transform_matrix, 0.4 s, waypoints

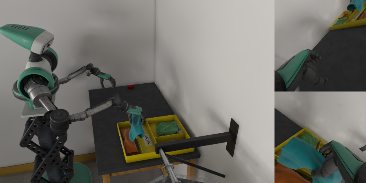R 588 -306 157, 20 2 -98, 98 1 20, 52, tips 17 -1 124, 21 68 126, 4 66 126, -13 63 123, -27 62 109. L 462 271 122, 22 -9 -97, -90 37 -23, 66, tips 15 -6 124, 21 -88 125, 4 -88 125, -12 -88 122, -27 -90 109. Base. Camera 326 -1619 1069, 17 87 -47, 98 -20 -3
right matrix: -0.008 0.979 0.202 0.588 1.000 0.005 0.016 -0.306 0.014 0.203 -0.979 0.157; gripper: 0.052; thumb: 0.017 -0.001 0.124; index: 0.021 0.068 0.126; middle: 0.004 0.066 0.126; ring: -0.013 0.063 0.123; little: -0.027 0.062 0.109
left matrix: -0.386 -0.897 0.215 0.462 -0.923 0.375 -0.091 0.271 0.001 -0.234 -0.972 0.122; gripper: 0.066; thumb: 0.015 -0.006 0.124; index: 0.021 -0.088 0.125; middle: 0.004 -0.088 0.125; ring: -0.012 -0.088 0.122; little: -0.027 -0.090 0.109
base: 0.000 0.000 0.000

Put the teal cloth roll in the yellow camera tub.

right matrix: -0.011 0.958 0.287 0.642 1.000 0.008 0.010 -0.307 0.008 0.287 -0.958 0.157; gripper: 0.038; thumb: 0.015 0.019 0.124; index: 0.021 0.058 0.124; middle: 0.004 0.060 0.124; ring: -0.012 0.059 0.121
left matrix: -0.386 -0.897 0.215 0.461 -0.923 0.375 -0.092 0.272 0.002 -0.234 -0.972 0.122; gripper: 0.067; index: 0.021 -0.087 0.125
